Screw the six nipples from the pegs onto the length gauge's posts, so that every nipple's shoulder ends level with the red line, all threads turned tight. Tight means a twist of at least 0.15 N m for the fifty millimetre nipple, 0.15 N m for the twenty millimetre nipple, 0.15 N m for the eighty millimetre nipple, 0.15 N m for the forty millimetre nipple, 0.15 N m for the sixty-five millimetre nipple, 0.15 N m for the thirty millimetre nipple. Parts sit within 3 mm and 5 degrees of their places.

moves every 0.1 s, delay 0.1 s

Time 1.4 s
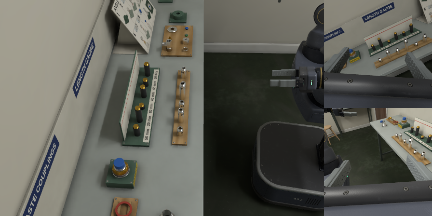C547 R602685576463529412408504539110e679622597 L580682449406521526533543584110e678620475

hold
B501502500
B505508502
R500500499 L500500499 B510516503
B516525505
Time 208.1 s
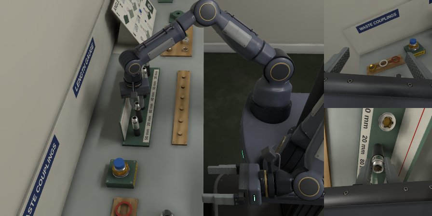C547 R463738471500600500401500513024e529654503 L519682354403521514522543588110e613620393

R502500499500555500513
R501500499500536500500
R501500499500513500500
R501500499500482500500e498504507
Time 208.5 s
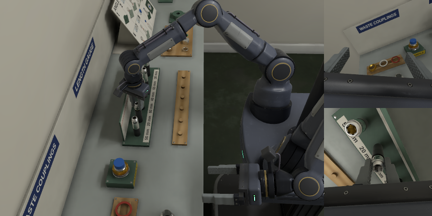C547 R463738471500600500415500552024e530651499 L519682354403521514522543588110e613620393

R501500499500457500500
R501499501500444500500
R501499501500441500500
R501499500500440500500e497510512
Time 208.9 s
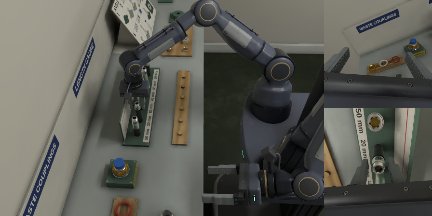C547 R463738470500600500401500484037e529654504 L519682354403521514522543588110e613620393

R500499500500442500500
R501499500500443500500
R501499500500442500500
R501500500500441500500e496511510
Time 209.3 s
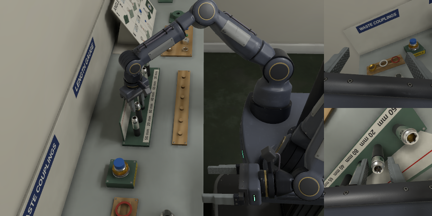C547 R463738470500600500446500416037e528658508 L519682354403521514522543588110e613620393

R501500500500442500500
R501500500500442500500
R501499500500441500500
R501499500500442500500e497512508
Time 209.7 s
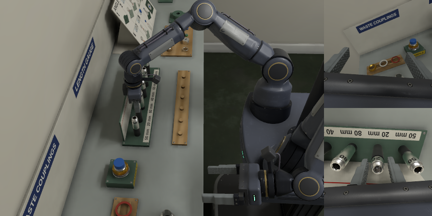C547 R463738470500600500526500403037e527661511 L519682354403521514522543588110e613620393

R501499500500441500500
R501500500500442500500
R500499500500442500500
R501499500500441500500e497510506
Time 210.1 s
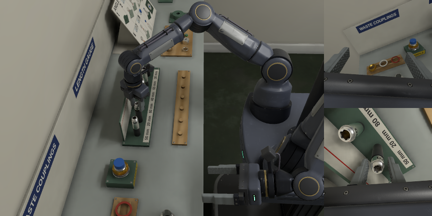C547 R463738470500600500593500464037e526665514 L519682354403521514522543588110e613621393

R501499500500442500500
R501500500500442500500
R501500500500441500500e498510505
R501499500500442500500
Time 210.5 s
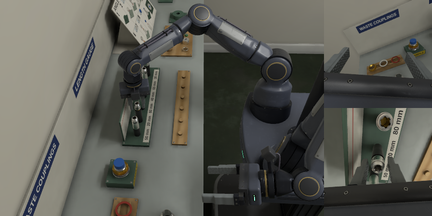C547 R463738470501600500589499545037e525669516 L519682354403521514522543588110e613620393

R501499500500441500500
R500499500500442501500e498509504
R501500500500442501500
R501500500500442500500
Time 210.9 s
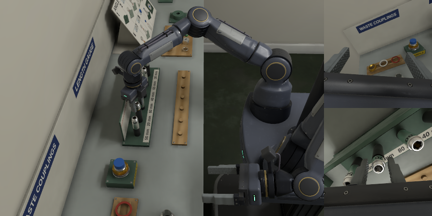C547 R463739470500600500527500596037e524673518 L519682354403521514522543588110e613620393

R501499500500445500480e498508502
R501499500500464500500
R501499501500482500500
R501499500
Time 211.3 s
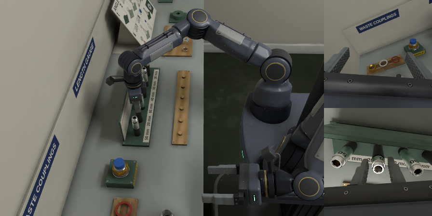C547 R463738470500600500483500599036e524675519 L519682354403521514522543588110e613620393

hold
hold
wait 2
R501500500500523500500
R501500500500546500500e501495498
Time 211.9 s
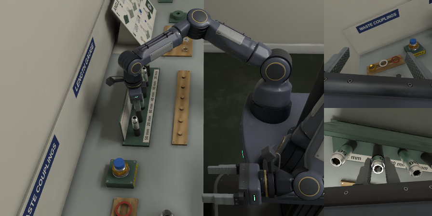C547 R463738470500600500492500600024e524674518 L519682354403521514522543588110e613620393

R501500500500558500500
R501500500500558500500
R501500500500559500500e501494497
R501500500500560500500
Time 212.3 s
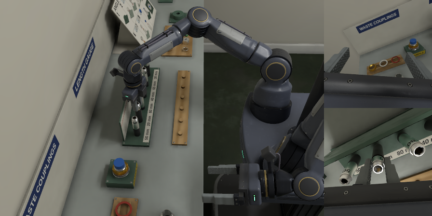C547 R463738470500600500568500573024e525671517 L519682354403521514522543588110e613620393

R501500500500560500500
R501500500500558500500e502493496
R501500500500559500500
R501500500500559500500
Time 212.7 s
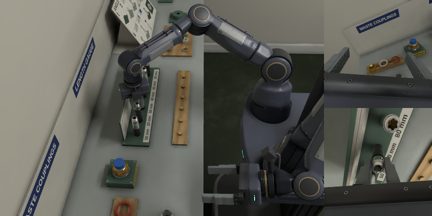C547 R463738470500600500600500498024e525668515 L519683354403521514522543588110e613621393

R501500500500559500500e501492495
R501500500500558500500
R501500500500559500500
R501500500500558500500e502492494
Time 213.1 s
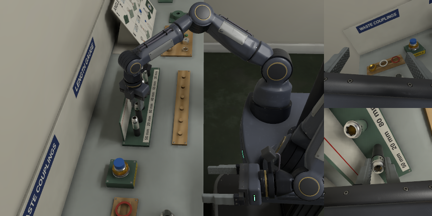C547 R463738470500600500573500432024e526664513 L519682354403521514522543588110e613620393

R501500500500559500500
R501500500500558500500
R501500500500559500500e502492493
R501500500500559500500
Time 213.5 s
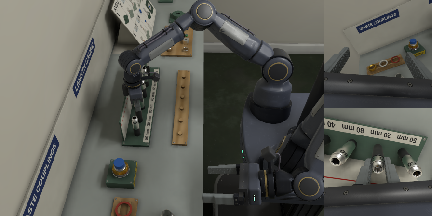C547 R463739470500600500499500400024e527660510 L519682354403521514522543588110e613620393

R501500500500560500500
R501500500500559500500e502493491
R501500500500558500500
R501500500500558500500
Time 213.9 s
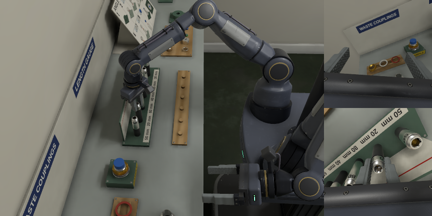C547 R463739470500600500425500434024e528657507 L519683354403521514522543588110e613621393

R501500500500559500500
R501500500500559500500e501494491
R501500500500559500500
R501500500500554500513
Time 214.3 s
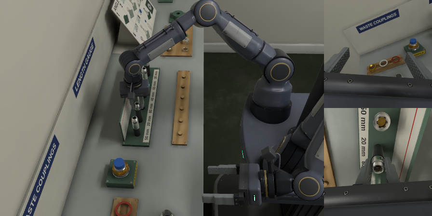C547 R463739470500600500401500512024e529653502 L519682354403521514522543588110e613620393

R501500500500537500500
R501500500500514500500
R501500500500482500500
R501500500500456500500e497507510
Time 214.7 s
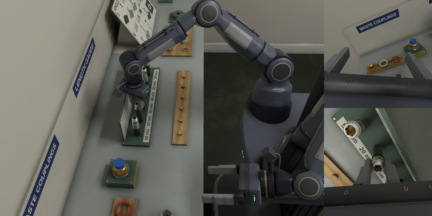C547 R463739470500600500410500543037e529652501 L519683354403521514522543588110e613620393

R501499500500444500500
R501499500500441500500
R501499500500442500500e497509511
R501499500500441500500
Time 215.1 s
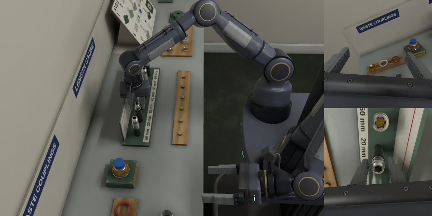C547 R463739470500600500406500465037e529655505 L519682354403521514522543588110e613620393

R501499501500441500500
R501499500500442500500e497510510
R501500500500442500500
R501500500500442500500
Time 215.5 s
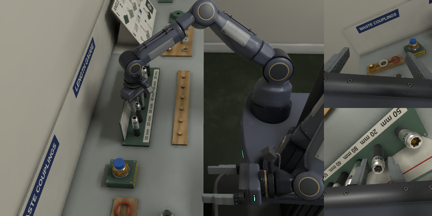C547 R463739470500600500454500411037e527659509 L519682354403521514522543588110e613620393

R500499500500441500500
R501499500500441500500e497511508
R501499500500442500500
R501500500500441500500
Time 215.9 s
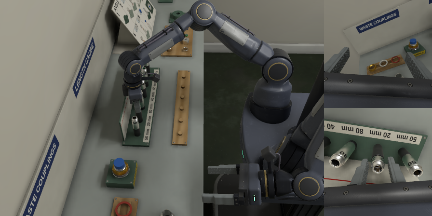C547 R463739470500600500535500406037e527663512 L519683354403521514522543588110e613620393

R501499500500441500500e497510506
R501499500500443500500
R501499501500441500500
R501500500500442500500e497510505
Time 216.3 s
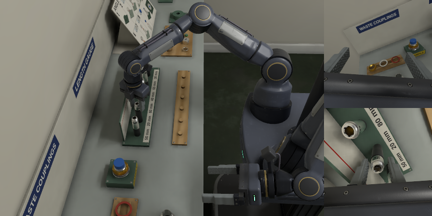C547 R463739470501600500597499474037e526667515 L519682354403521514522543588110e613620393

R501499500500442500500
R501499500500441500500
R501499500500442501500e498509504
R501500500500441501500
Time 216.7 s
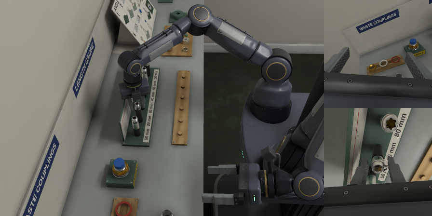C547 R463739470500600500584500554037e525670517 L519683354403521514522543588110e613620393

R501500500500441500500
R501499500500441500500e497509503
R501499500500443500500
R501500500500445500480
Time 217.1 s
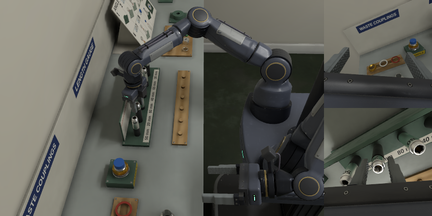C547 R463739470500600500527500596037e524674518 L519682354403521514522543588110e613620393

R501500500500462500500
R501499500500483500500
hold
hold
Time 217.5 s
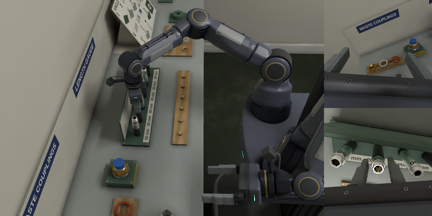C547 R463739470500600500482500598025e524675519 L519682354403521514522543588110e613620393

hold
hold
hold
R501499500500523500500e499501499
R501499500500546500500
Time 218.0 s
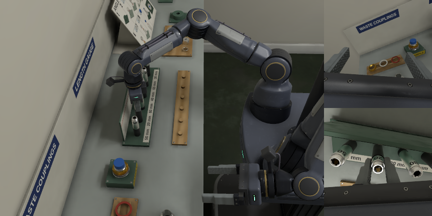C547 R463739470500600500494500600024e524675519 L519682354403521514522543588110e613620393

R501499500500557500500
R501499500500558500500e501493497
R501499500500559500500
R501499500500558500500
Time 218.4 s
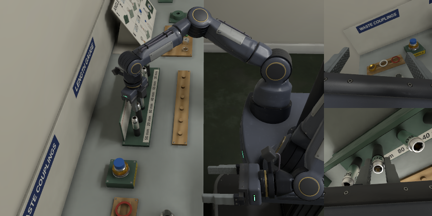C547 R463739470500600500568500573024e525672517 L519682354403521514522543588110e613620393

R501499500500559500500e502493496
R501499500500558500500
R501499500500559500500
R501499500500559500500e501492495
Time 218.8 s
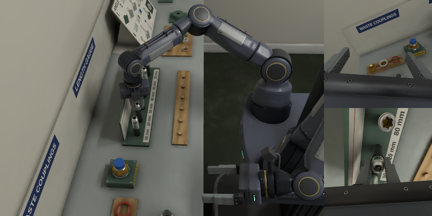C547 R463739470500600500600500498024e525668515 L519682354403521514522543588110e613621393

R501499500500559500500
R501499500500559500500
R501499500500558500500e502491494
R501499500500557500500
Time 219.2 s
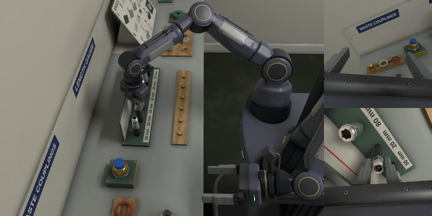C547 R463739470500600500557500418024e526664513 L519682354403521514522543588110e613620393

R501499500500559500500e502492494
R501499500500558500500
R501499500500559500500
R501499500500559500500e502492492
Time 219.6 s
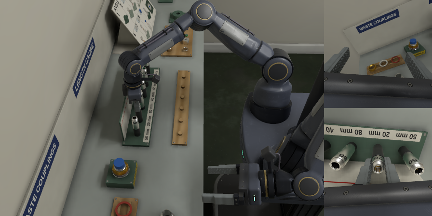C547 R462739470500600500487500401024e527660510 L519682354403521514522543588110e613620393

R501499500500558500500
R501499500500559500500
R501499499500559500500e501493491
R501499499500558500500
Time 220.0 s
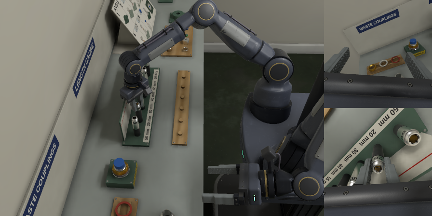C547 R463739470500600500412500452024e528657507 L519682354403521514522543588110e613620393

R501499499500558500500
R501499499500559500500
R501499499500559500500e502494490
R501499499500555500513
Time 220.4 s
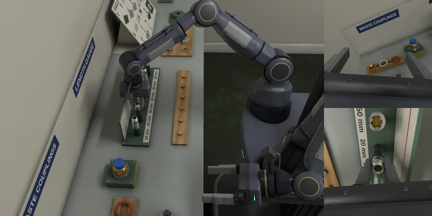C547 R463739471500600500403500523024e529654502 L519682354403521514522543588110e613620393

R501499499500536500500
R501499499500513500500
R501499500500482500500
R501500501500456500500
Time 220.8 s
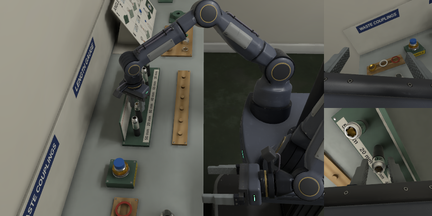C547 R463739470500600500410500544037e529653501 L519682354403521514522543588110e613620393

R501500501500443500500e497509513
R501500501500441500500
R501499500500443500500
R501499500500442500500
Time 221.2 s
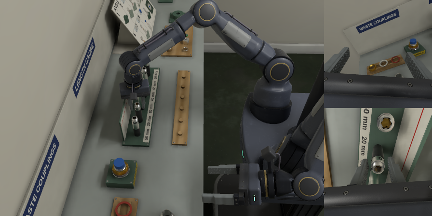C547 R463739470500600500407500464037e528656505 L519682354403521514522543588110e613620393

R501499500500442500500e496511511
R501500500500441500500
R501500501500442500500
R501499500500440500500
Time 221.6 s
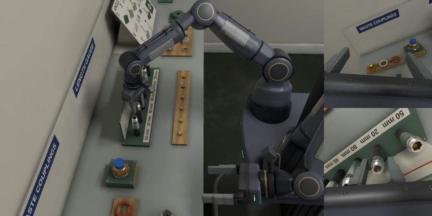C547 R463739470500600500463500407037e527660510 L519682354403521514522543588110e613620393

R501499500500441500500e497510508
R501499500500441500500
R501500500500442500500
R501499500500441500500e496511506
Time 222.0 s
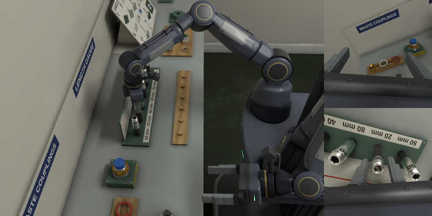C547 R463739470500600500545500411037e526663513 L519682354403521514522543588110e613620393

R501499500500441500500
R500499500500442500500
R501500500500441500500e497510505
R501499500500442501500
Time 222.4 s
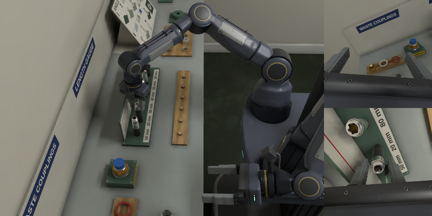C547 R463739470501600500597499474037e525667515 L519682354403521514522543588110e613620393

R501499501500442501500
R501500500500441500500e498510504
R501500499500442500500
R501499500500441500500
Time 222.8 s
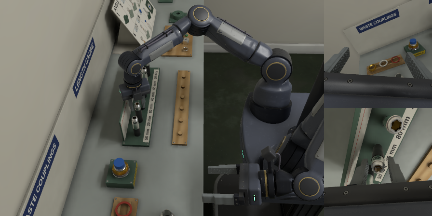C547 R463739470500600500584500554037e525671517 L519683354403521514522543588110e613620393

R501498500500442500500e498509504
R501500500500442500500
R501500500500442500500
R501499500500444501480e499507503
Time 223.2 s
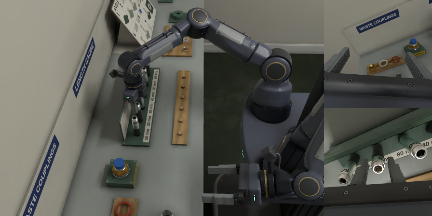C547 R463739470501600500517500599037e524674518 L519682354403521514522543588110e613620393

R501499500500462501500
R501500500500483500500
hold
R501499500500499500500
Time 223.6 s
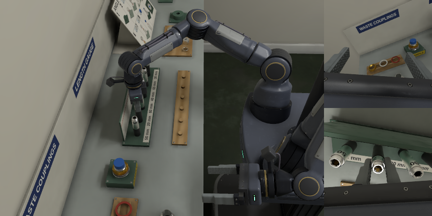C547 R463739470500600500482500598024e524675519 L519682354403521514522543588110e613620393

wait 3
R501499499500500500504
hold
hold
R501499499500522500490
R501499499500543500500e500497498
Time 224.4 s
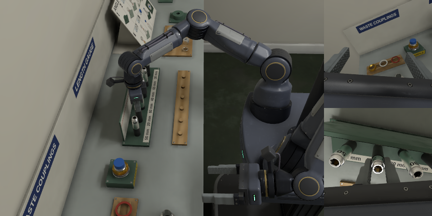C547 R463739470500600500492500600024e524675519 L519682354403521514522543588110e613620393

R501499499500554500500
R501499500500554500500
R501499500500554500500
R501499500500554500500e501495497
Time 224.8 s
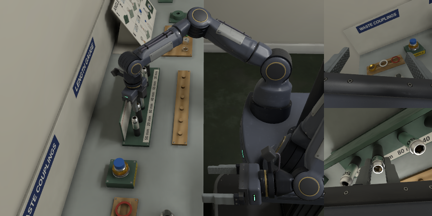C547 R463739470500600500571500571024e524672517 L519682354403521514522543588110e613620393

R501499500500553500500
R501499500500554500500
R501499500500554500500
R501499500500554500500e501494496
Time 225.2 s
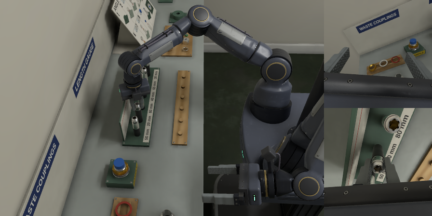C547 R463739470500600500599500511024e525669516 L519682354403521514522543588110e613620393

R501499500500554500500
R501499500500554500500
R501499500500554500500e501493495
R501499500500554500500
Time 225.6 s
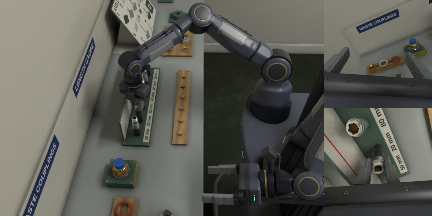C547 R463739470500600500580500439024e526666514 L519682354403521514522543588110e613621393

R501499500500555500500
R501499500500553500500
R501499500500548500500e501494495
R501499500500542500500
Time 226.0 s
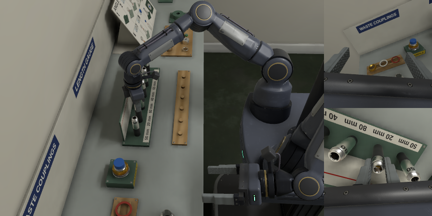C547 R463739470500600500517500402024e527662512 L519682354403521514522543588110e613620393

R501499499500534500500
R501499499500527500500
R501499499500516500500
hold
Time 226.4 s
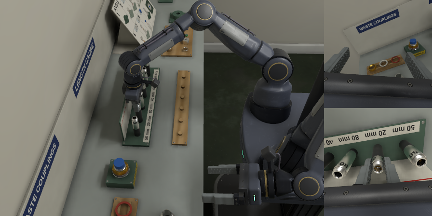C547 R462739470500600500480500402024e527660510 L519682354403521514522543588110e613620393

hold
R501499499500501500513
hold
hold
hold
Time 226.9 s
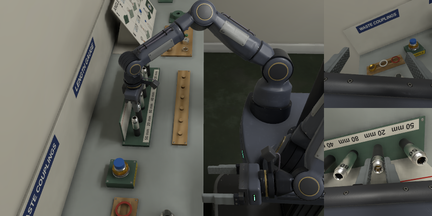C547 R463739470500600500479500402031e527660510 L519682354403521514522543588110e613620393

R501499500
hold
R501498501
R501492501
R501483500
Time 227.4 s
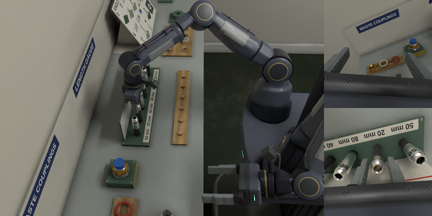C547 R463739470500600500478500402037e527660510 L519682354403521514522543588110e613620393

R502469500
R505460500500500502505e512484504
R516457503499500508500
R528461506499500514511
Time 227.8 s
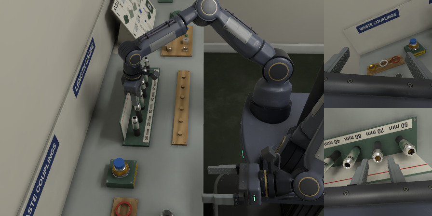C547 R467722471493600499478498402037e533652512 L518683354403521514522543588110e613620393

R537466508498500519500
R539472508498500519517
R540475508498500519500
R540475507498500519504
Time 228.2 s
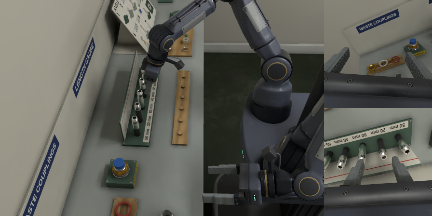C547 R480711474468595498480491403054e559634520 L519682354403521514522543588110e613620393

R538476507498499518500
R535478506498499517500
R527484505499500513500
R518489503499500508500
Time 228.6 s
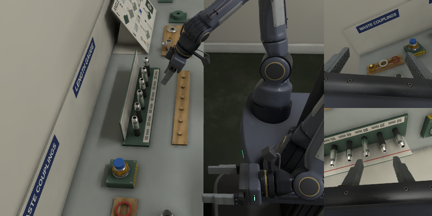C547 R494703476446584496483485403058e587624517 L519682354403521514522543588110e613620393

R508495501
R503498500500500501503
hold
hold
